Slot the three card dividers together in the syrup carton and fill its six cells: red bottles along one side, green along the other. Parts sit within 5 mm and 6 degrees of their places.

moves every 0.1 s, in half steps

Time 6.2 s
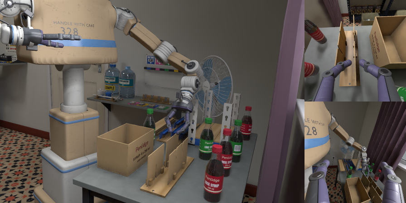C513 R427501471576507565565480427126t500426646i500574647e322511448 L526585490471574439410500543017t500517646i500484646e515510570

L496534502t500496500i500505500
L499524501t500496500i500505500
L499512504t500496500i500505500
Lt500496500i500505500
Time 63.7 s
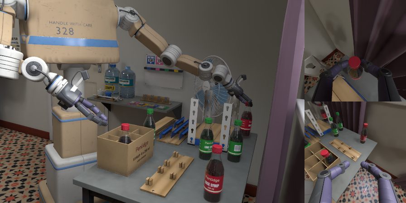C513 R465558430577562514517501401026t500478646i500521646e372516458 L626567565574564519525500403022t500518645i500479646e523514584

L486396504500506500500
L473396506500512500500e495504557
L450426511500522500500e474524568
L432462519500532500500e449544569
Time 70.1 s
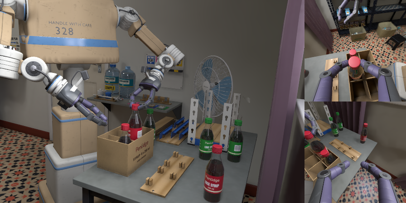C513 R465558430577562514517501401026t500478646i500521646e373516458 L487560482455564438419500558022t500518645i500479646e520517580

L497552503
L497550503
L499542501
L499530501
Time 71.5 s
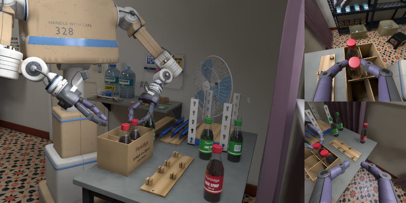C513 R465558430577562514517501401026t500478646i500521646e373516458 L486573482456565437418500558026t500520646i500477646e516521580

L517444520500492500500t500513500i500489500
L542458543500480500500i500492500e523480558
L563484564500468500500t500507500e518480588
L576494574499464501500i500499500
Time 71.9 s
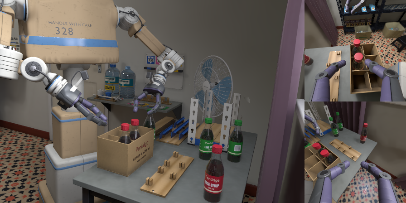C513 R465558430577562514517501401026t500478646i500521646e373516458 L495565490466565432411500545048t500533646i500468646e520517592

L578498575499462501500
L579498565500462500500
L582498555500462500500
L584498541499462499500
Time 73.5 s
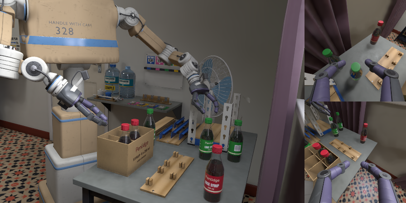C513 R465558430577562514517501401026t500478646i500521646e373516458 L562565502531564430409499459048t500533646i500468646e521514605

hold
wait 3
L494496500
hold
hold
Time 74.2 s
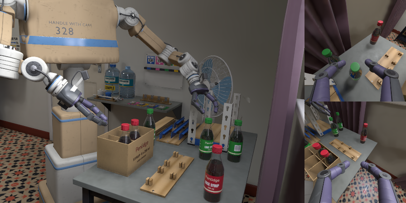C513 R465558430577562514517501401026t500478646i500521646e373516457 L562565502531564430409499459048t500533646i500468646e521514605

L497496500
hold
L497498500t500495500i500505500
L499508501501500499500
L497522503t500495500
L497530503t500495500i500504500e494510492
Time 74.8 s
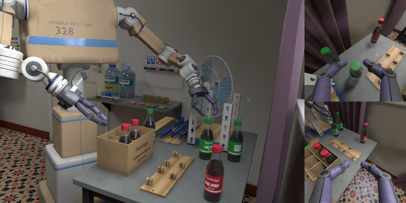C513 R465558430577562514517501401026t500478646i500521646e373516458 L562567502531565430409500459039t500528646i500472646e520515604

L496532502500498500500t500495500i500504500e494512489
L499528501t500495500i500504500e492512488
L497522500t500496500i500504500e494512489
L497512500t500496500i500504500e497506492
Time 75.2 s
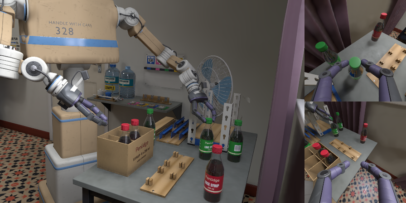C513 R465558430577562514517501401026t500478646i500521646e373516457 L562575502532565431409500458028t500522646i500477646e519517603

Lt500501500i500504500
Lt500499500i500501500
Lt500491497i500512496
Lt500482493i500522491
Lt500478490i500529486
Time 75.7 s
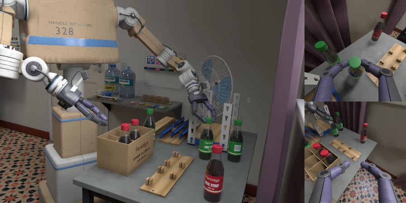C513 R465558430577562514517501401026t500478646i500521646e373516458 L562575502532565431409500458024t500520645i500480646e519517603

L496492502t500479491
L496476502i500530487
L497456500
L497430500
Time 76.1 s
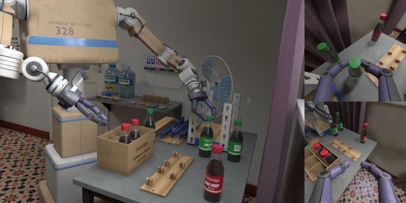C513 R466558430577562514517501401026t500478646i500521646e373516458 L562571502532565431409500458023t500519645i500480646e519516604

L493412496499502499500
L472408480499510499500
L447416463500518500500
L431432449500524500500
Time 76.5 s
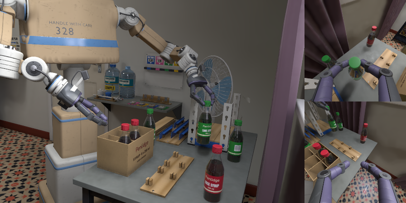C513 R465558430577562514517501401026t500478646i500521646e373516458 L556554498528564429407500464022t500519645i500480646e524511603

L422442441500528500500
L416448438500532500500
L417450439500530500500e512490436
L416448438499530501500
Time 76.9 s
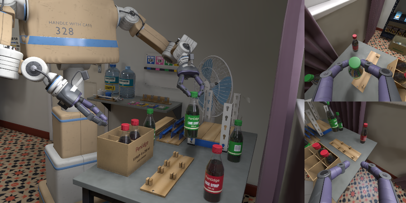C513 R465558430577562514517501401026t500478646i500521646e373516458 L539543485512564424401501485022t500519645i500480646e526510591

L417448439499530501500
L416448438500532500500
L414448437500532500500
L416448438500530500500
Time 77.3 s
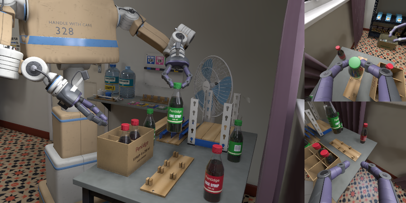C513 R465558430577562514517501401026t500478646i500521646e373516458 L521534471495564424400501507022t500519645i500480646e526507575

L417448439500530500500
L417448439500530500500
L414448440499530501500
L415450442499528501500
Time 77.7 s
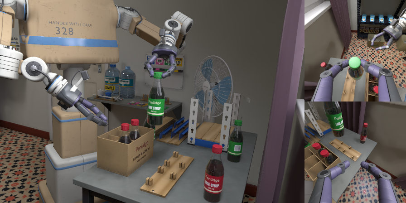C513 R465558430577562514517501401026t500478646i500521646e372516458 L503523457478564427404500529022t500519645i500480646e523500557

L412454451500530500500
L402466474500530500500
L398484506500528500500e485480468
L410508543500522500500e502508507
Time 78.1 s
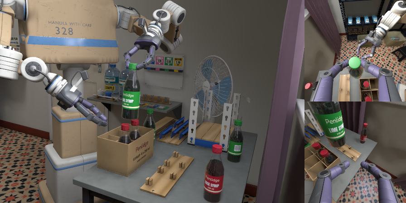C513 R465558429577562514517501401026t500478646i500521646e372517458 L483517451463565433413500549022t500519645i500480646e518494545

L426524571500516500500e513526533
L437538589499510501500e517536550
L445546588500508500500e513542555
L457560572500506500500e501550549
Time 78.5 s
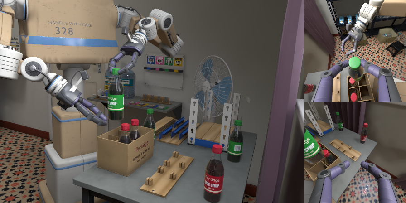C513 R465558430577562514517501401026t500478646i500521646e372516458 L469525467458564436417501556022t500519645i500480646e521501554

L468572554501504501500
L482560529
L492542512500502500500e484536521
L499522504
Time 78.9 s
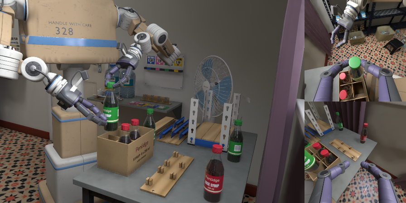C513 R465558430577562514517501401026t500478646i500521646e373516458 L464537474456565437418500558022t500519645i500480646e519511562

hold
Lt500480492i500530485
hold
hold
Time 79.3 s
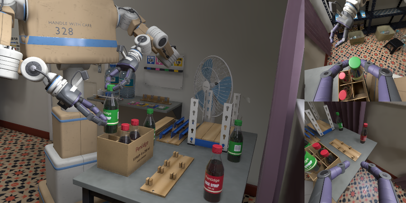C513 R465558430577562514517501401026t500478646i500521646e373516458 L464540474456565438418501558022t500519645i500480646e518513562

hold
hold
hold
L500496503
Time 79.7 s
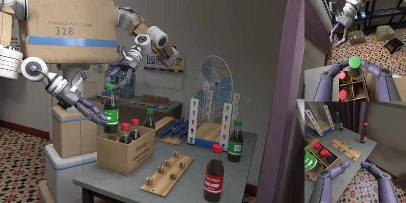C513 R465558430577562514517501401026t500478646i500521646e373516458 L464540474456565438418501558022t500519645i500480646e518513562

hold
hold
hold
L497506503
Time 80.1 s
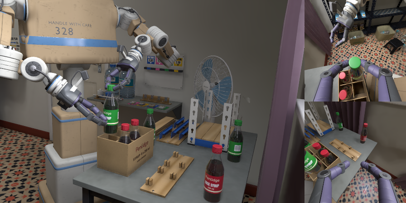C513 R465558430577562514517501401026t500478646i500521646e373516458 L465540474456565438418501558022t500519645i500480646e518513562

L495516503501502501500
L495520503
L497518503
L500518503
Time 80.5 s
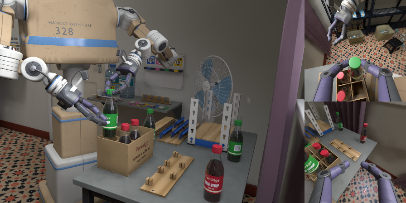C513 R465558430577562514517501401026t500478646i500521646e372516458 L464544474455565439419500559022t500519645i500480646e517515564

L500518503
L499520504
L499522501
L499532501
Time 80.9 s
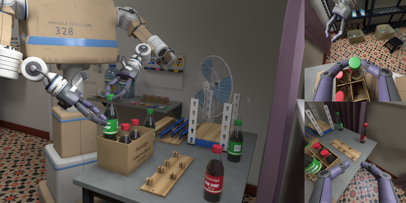C513 R465558430577562514517501401026t500478646i500521646e372516458 L464550474455565439419500559022t500519645i500480646e516517566

L499540501
L499548504
L499552504
L497554503
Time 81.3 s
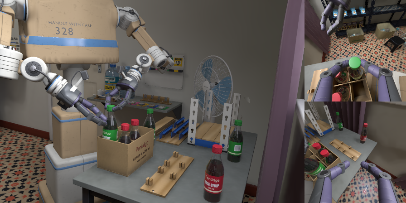C513 R465558430577562514517501401026t500478646i500521646e373516458 L464560474455565439419500559022t500519645i500480646e513522569

L497554503
L500548503
L500540503
L497528503
